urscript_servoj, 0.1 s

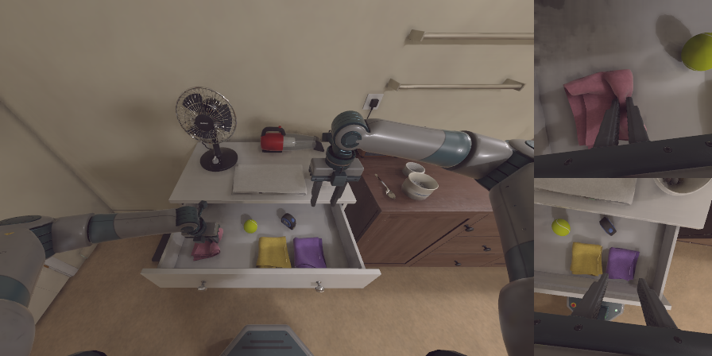R joints 85 43 -82 123 89 -96 80, 502 -185 327, 0 0 -100, 0 -100 0, 54. L joints 57 50 -95 113 47 -61 72, 516 236 34, 21 -11 -97, -3 -99 11, 12. Torso joints 753. Base. Head 0 44. Camera 138 0 790, 72 0 -70, 0 -100 0
servoj([1.4863, 0.7538, -1.4286, 2.1485, 1.5596, -1.6711, 1.3943]) # right
rq_move(148) # right
servoj([1.0021, 0.8722, -1.6643, 1.9640, 0.8273, -1.0720, 1.2580]) # left
rq_move(230) # left
set_torso([0.753])
set_base([0.000, 0.000, 0.0000])
set_head([-0.0013, 0.7677])

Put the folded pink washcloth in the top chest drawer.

servoj([0.9930, 0.8624, -1.6624, 1.9558, 0.8210, -1.0628, 1.2615]) # left
rq_move(237) # left
